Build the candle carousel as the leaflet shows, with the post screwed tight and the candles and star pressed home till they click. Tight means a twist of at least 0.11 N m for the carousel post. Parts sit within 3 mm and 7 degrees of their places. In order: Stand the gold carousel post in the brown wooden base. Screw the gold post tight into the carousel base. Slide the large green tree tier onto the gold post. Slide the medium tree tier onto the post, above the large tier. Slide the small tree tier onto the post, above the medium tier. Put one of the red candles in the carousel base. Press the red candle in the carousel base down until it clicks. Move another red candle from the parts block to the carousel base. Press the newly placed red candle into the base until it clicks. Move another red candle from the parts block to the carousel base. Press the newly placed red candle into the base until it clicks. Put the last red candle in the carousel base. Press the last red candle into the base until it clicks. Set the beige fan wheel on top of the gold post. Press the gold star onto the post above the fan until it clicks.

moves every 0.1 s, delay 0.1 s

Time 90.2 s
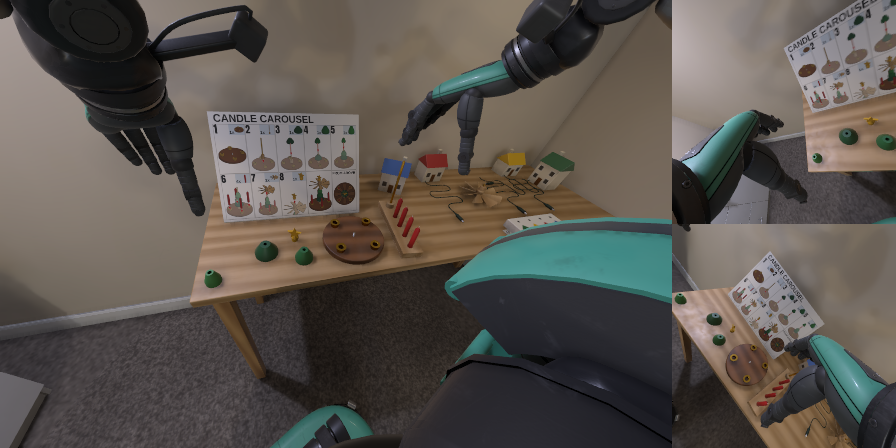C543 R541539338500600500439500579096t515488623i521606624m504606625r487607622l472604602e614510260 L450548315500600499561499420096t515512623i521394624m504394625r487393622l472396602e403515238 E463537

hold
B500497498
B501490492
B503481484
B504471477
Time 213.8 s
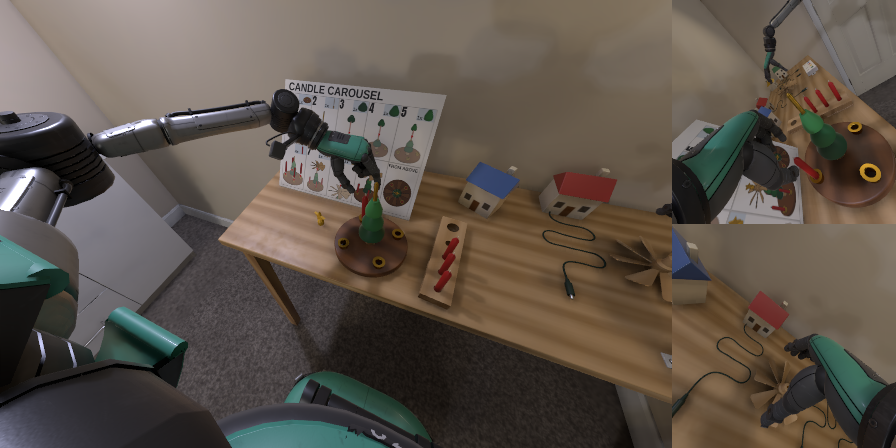C550 R644584310500600500537500593096t515488623i521606624m504607625r487607622l472604602e623531203 L510583346531595492408532524028t515482624i515423626m507456574r490460566l479461560e408534309 E523542

L549476471502512507500e541483518
L547482466503513507500e543482515
L540491458504513507500
L533501450504514507500
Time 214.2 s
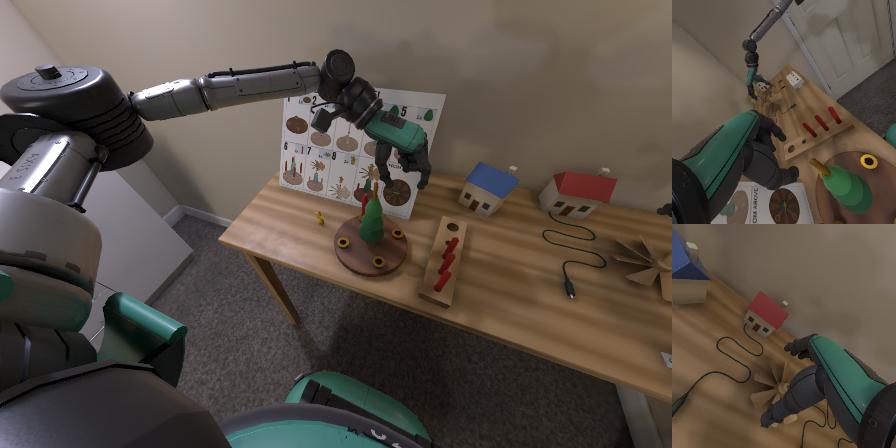C550 R644584309500600500537500593096t515488623i521606624m504607625r487607622l472604602e622531202 L530573333519598491412522541028t515483624i515423625m507456574r490460566l479461560e425526316 E523542

L524512446504513506500
L517519446504512505500e524495503
L512522451503511504500e522495502
L510523458503509504500
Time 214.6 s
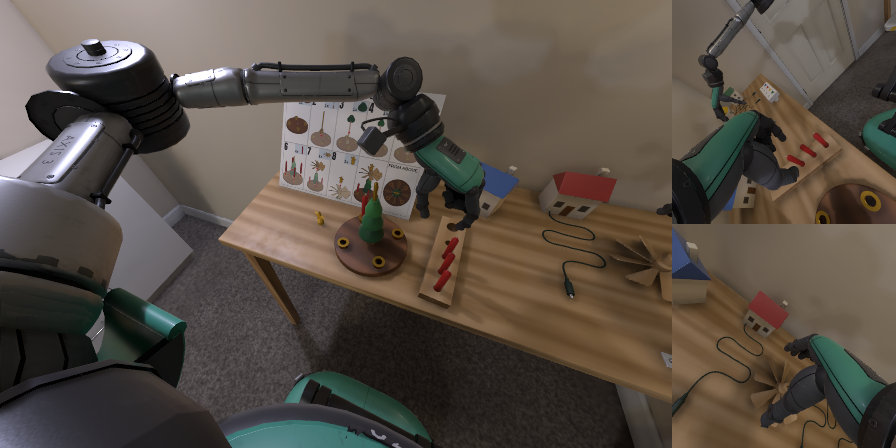C550 R644585310500600500537500593096t515488623i521606624m504607625r487607622l472604602e622531203 L541577311508600494420510559028t515483624i515423625m507456574r490460566l479461560e438522319 E523542

L506524473502506502500
L503523488501503501500
L500514496
hold
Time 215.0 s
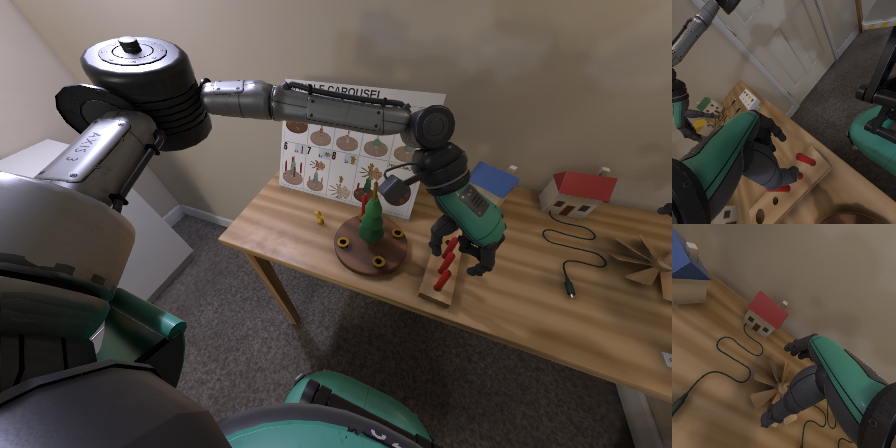C550 R644584309500600500537500593096t515488623i521606624m504607625r487607622l472604602e622531203 L544587299503600497426504567028t515483624i515423625m507456574r490460566l479461560e445523320 E523542

hold
L500500500
L500502500t500497500i500502500
L501510500t500495500i500507500
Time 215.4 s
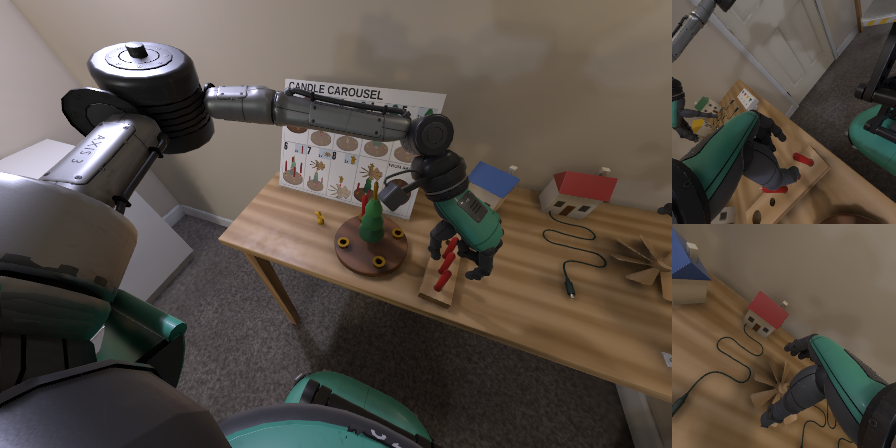C550 R644584309500600500537500593096t515488623i521606624m504607625r487607622l472604602e622531203 L544588299503600497426504567028t515483624i515423625m507456574r490460566l479461560e445524320 E523542

L501518500t500495500i500510500
L501522501t500495500i500504500e503510501
L500521500499499499500t500496500i500504500e503508500
L500518500t500496500
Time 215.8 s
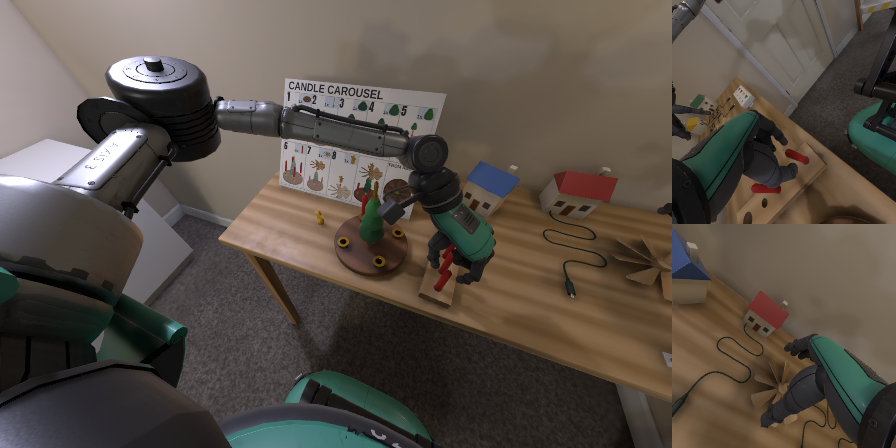C550 R644584309500600500537500593096t515488623i521606624m504607625r487607622l472604602e622531202 L544596299503600497426505567019t515477624i516431625m507456574r490460566l479461560e446527320 E523542

L500514500500500500500t500499500i499500500
L500509500t500495499i500505499m500500499r500500499l500500499
Lt500498500i500501500m499500500r499500500l500499500
Lt500495499i501504499r500500499l500500499
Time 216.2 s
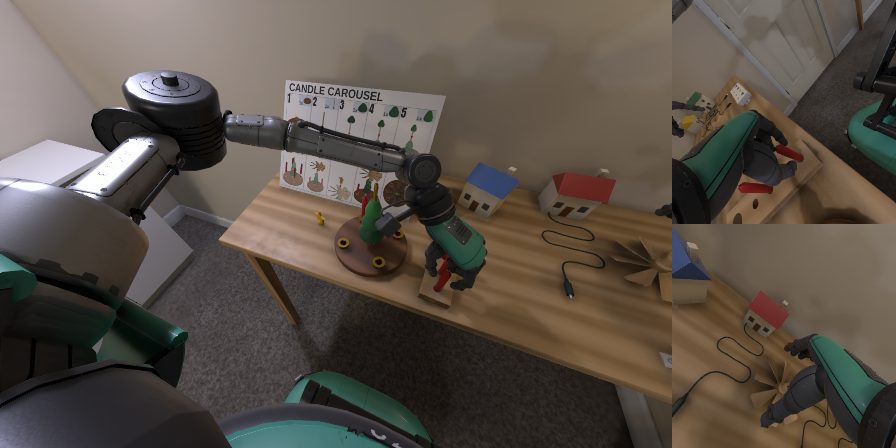C550 R644585310500600500537500593096t515488623i521606624m504607625r487607622l472604602e622532203 L544602299503600496426505567013t515473624i515434625m507456574r490460566l479461559e447531320 E523542

Lt500491498i501508498m500500497r500499498l500500498
Lt500499500i499500500m500500501r500499500l500501500
Li499497501m500500501r500500501l500500501
Lt499500502i499499502
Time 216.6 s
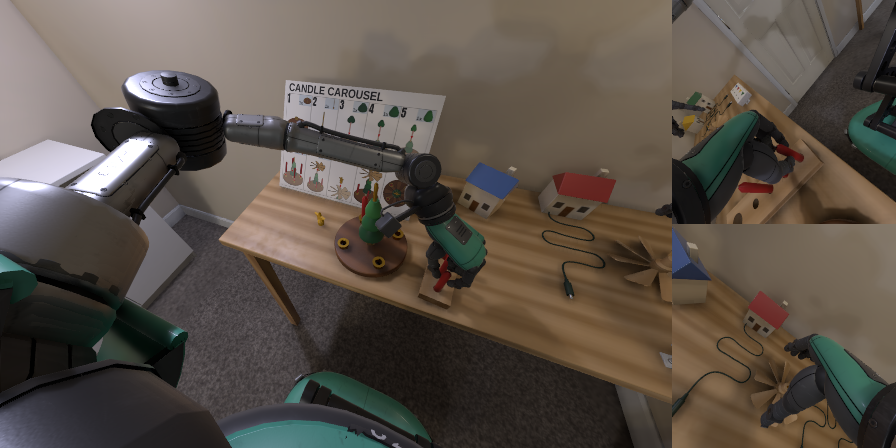C550 R644585310500600500537500593096t515488623i521606624m504607625r487607622l472604602e622532203 L544602299503600496426505567007t515468623i516437624m506456573r490460565l479461559e447531320 E523542

Lt500498501i500502501
Lt500496500i500504500
Lt500494500i501506500
Lt500494500i501506500
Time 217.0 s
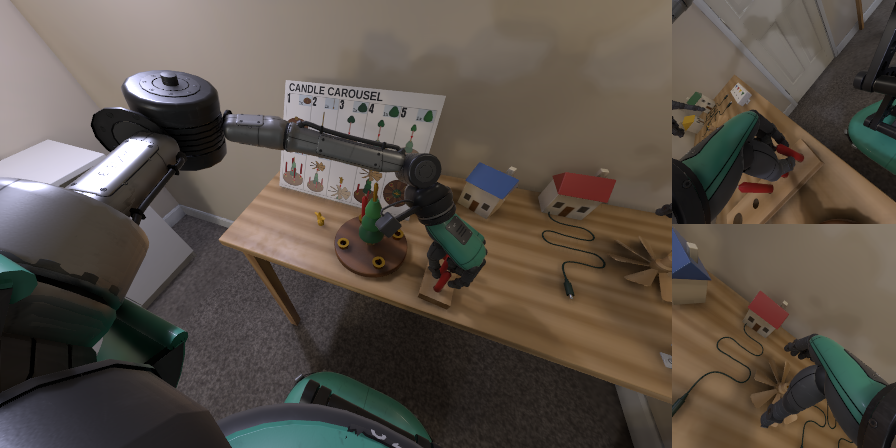C550 R644585310500600500537500593096t515488623i521606624m504607625r487607622l472604602e622532203 L544602299503600496426505567005t515467625i515438626m506456574r490460566l479461560e447531320 E523542

Lt500497500i500504500
Lt501494498i501506498m500500499r500500499l500500499
Lt501489495i502512495m500500497r500500497l501500497
L500499500t502484494i503516494
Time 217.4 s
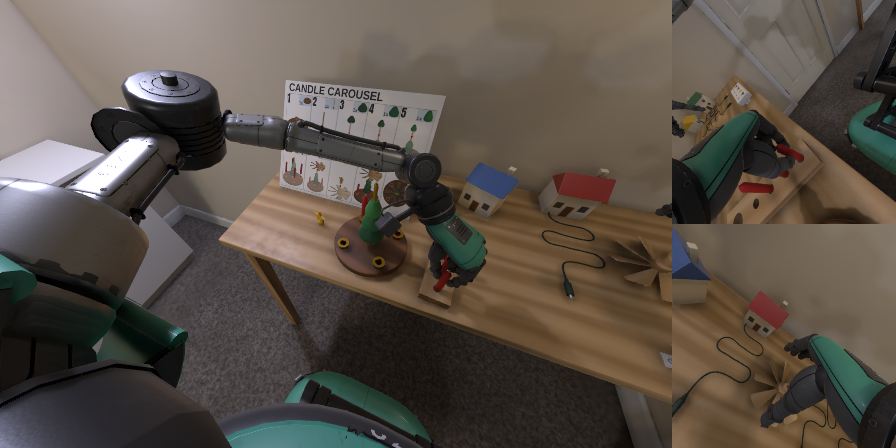C550 R644585310500600500537500593096t515488623i521606624m504607625r487607622l472604602e622532203 L544602299503600496426505567002t515465625i516440626m506456574r490460566l478461559e447531320 E523542

L500492500i502515494m500500497r500500497l501499497
L499484499t501483494m500500497r500500497l501500497
L499481499m500500497r500500497
L499483500m500500497r500500497l500500498
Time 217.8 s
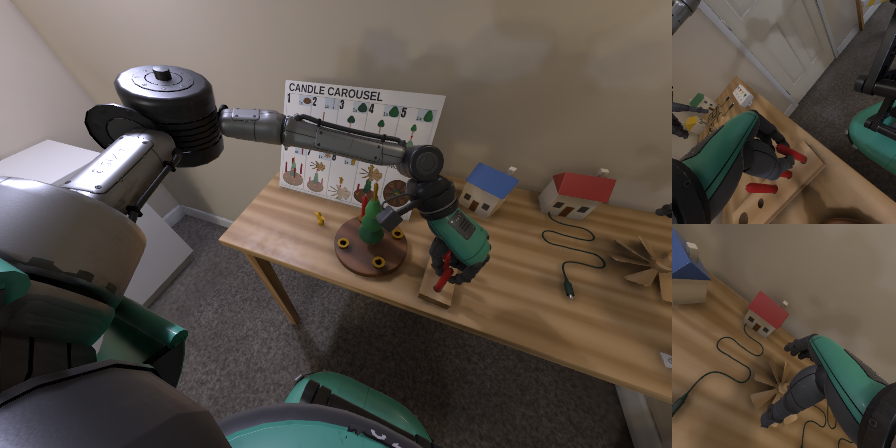C550 R644585310500600500537500593096t515488623i521606624m504607625r487607622l472604602e622532203 L544597299503600496426505567001t515465624i516442625m506456570r490460562l479461555e446529320 E523542

L500489500
Lt502484495m500500497r500499497l500499498
hold
hold
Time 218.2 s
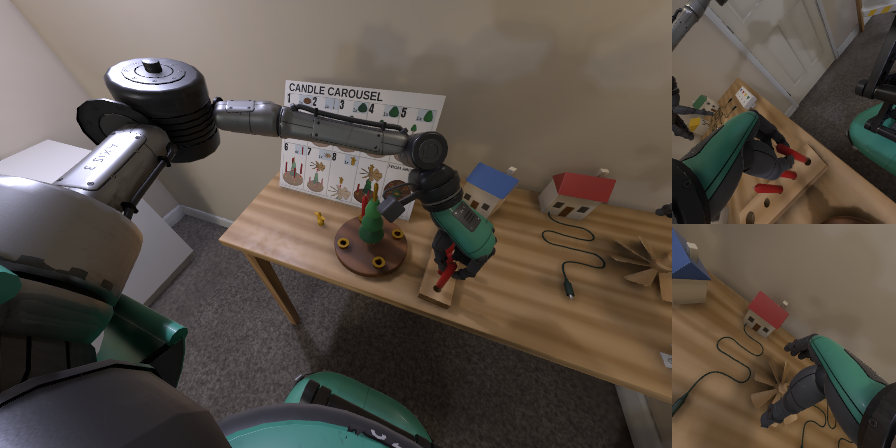C550 R644585310500600500537500593096t515488623i521606624m504607625r487607622l472604602e622532203 L544594299503600496426505567001t515464624i516441625m506456567r491460558l479460553e446527320 E523542

L499485502m500500497r499499498l500499499e498489499
L497468505
L495455512
L491452521m500499499r500498499l500499499
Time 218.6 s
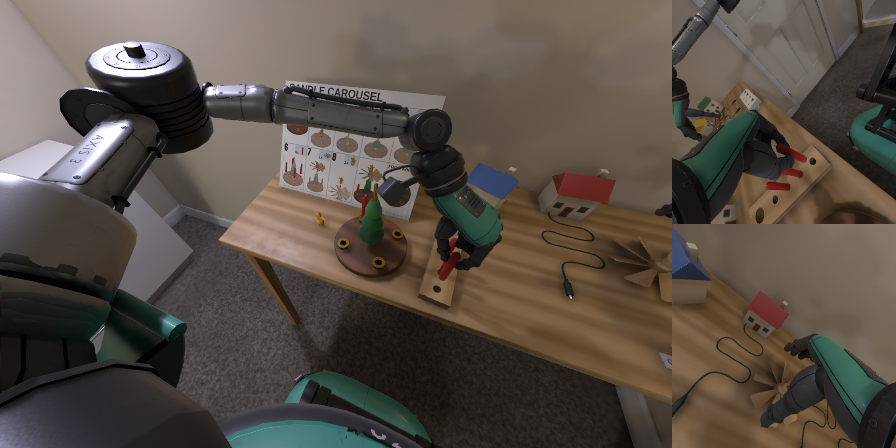C550 R644585310500600500537500593096t515488623i521606624m504607625r487607622l472604602e622532203 L543585300503600496426505567001t515464624i516441625m506456564r490459557l479459552e444524320 E523542

L486461535e488490498
L481475546e487494498
L479490552
L480502551
